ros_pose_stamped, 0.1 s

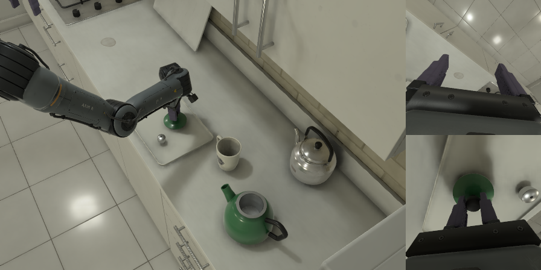R 528 -331 51, 0 0 -100, -98 -18 0, 28. L 498 262 361, 0 0 -100, 0 100 0, 94. Base. Camera -327 -910 1215, 55 29 -78, 47 -88 0
right_pose: {position: {x: 0.5275, y: -0.3309, z: 0.0514}, orientation: {x: -0.767, y: 0.642, z: -0.002, w: 0.000}}
right_gripper: {position: 0.0282}
left_pose: {position: {x: 0.4983, y: 0.2623, z: 0.3609}, orientation: {x: 0.000, y: -1.000, z: 0.000, w: 0.000}}
left_gripper: {position: 0.0940}
base: {forward: 0.0000, left: 0.0000, turn_left: 0.000}

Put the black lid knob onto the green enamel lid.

right_pose: {position: {x: 0.5276, y: -0.3311, z: 0.0469}, orientation: {x: -0.767, y: 0.642, z: -0.003, w: 0.001}}
right_gripper: {position: 0.0169}
